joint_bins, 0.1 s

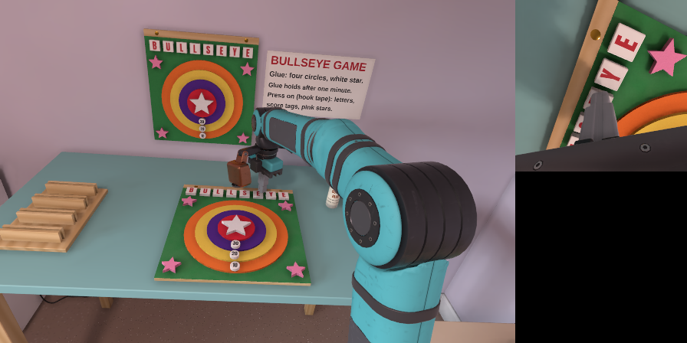R joints -29 10 96 0 74 -112, 663 339 44, 0 -1 -100, -61 -79 0, 0. Camera -145 188 600, 84 18 -52, 25 -96 8

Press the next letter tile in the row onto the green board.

128 128 130 128 126 128 0
